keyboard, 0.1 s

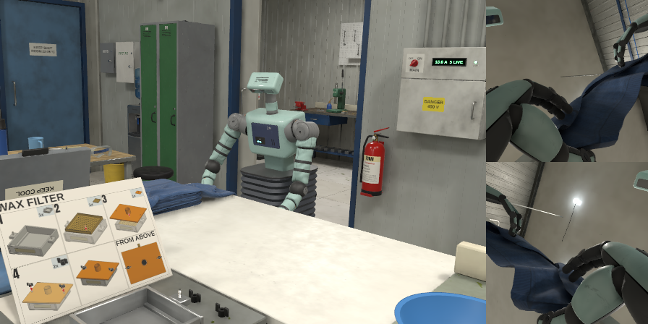R -163 663 2349, -11 -8 -99, 55 -84 1, 54, tips 13 6 105, 18 75 106, 4 72 105. L -29 660 2218, -97 -7 -22, 6 84 -54, 50, tips 13 -8 104, 18 -70 105, 3 -73 105. Base. Camera 1386, 1 19 98, 100 -3 0

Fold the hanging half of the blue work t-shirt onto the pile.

R> a1 r1 x6 index 0 -2 0 middle 0 -1 0 L> r1 x3
